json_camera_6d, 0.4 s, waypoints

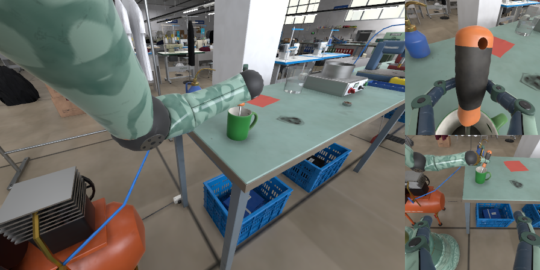R 297 -38 13, -40 2 91, 85 -36 38, 83, tips 0 -50 96, 0 49 97. L 134 -144 525, 17 -18 97, 98 9 -16, 26, tips 0 17 95, 0 -20 96. Camera 1160, 0 -84 -54
{"right": {"position": [0.297, -0.038, 0.013], "rotation": [-0.338, -0.933, -0.126, 0.850, -0.360, 0.385], "gripper": 0.083, "thumb": [0.000, -0.050, 0.096], "index": [0.000, 0.049, 0.097]}, "left": {"position": [0.134, -0.144, 0.525], "rotation": [0.058, -0.980, -0.192, 0.984, 0.088, -0.155], "gripper": 0.026, "thumb": [0.000, 0.017, 0.095], "index": [0.000, -0.020, 0.096]}}

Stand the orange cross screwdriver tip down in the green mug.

{"right": {"position": [0.297, -0.038, 0.013], "rotation": [-0.338, -0.933, -0.127, 0.850, -0.360, 0.384], "gripper": 0.083, "thumb": [0.000, -0.049, 0.096], "index": [0.000, 0.049, 0.097]}, "left": {"position": [0.133, -0.138, 0.527], "rotation": [0.058, -0.980, -0.192, 0.984, 0.088, -0.155], "gripper": 0.011, "thumb": [0.000, -0.016, 0.071], "index": [0.000, 0.025, 0.053]}}
